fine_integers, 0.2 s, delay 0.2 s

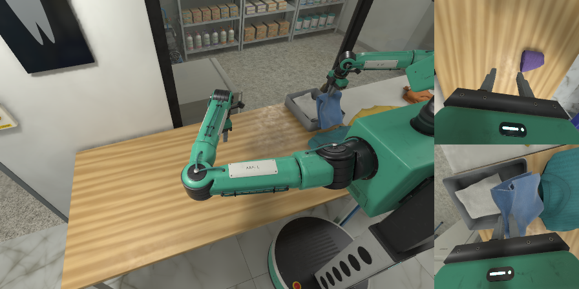R 627 -225 214, 11 0 -99, -99 -1 -11, 11. L 490 458 231, -1 -1 -100, -100 0 1, 46. Base. Camera -215 689 990, 64 -18 -74, -30 -95 -2
62681,-22478,21396,-21720,21566,-1140,1082,48964,45825,23066,22145,-22139,-27,4645,0,0,0

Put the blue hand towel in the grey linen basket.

65349,-22499,20221,-21965,21756,-704,634,48963,45802,23069,22143,-22137,-26,4645,-7,-2,-3
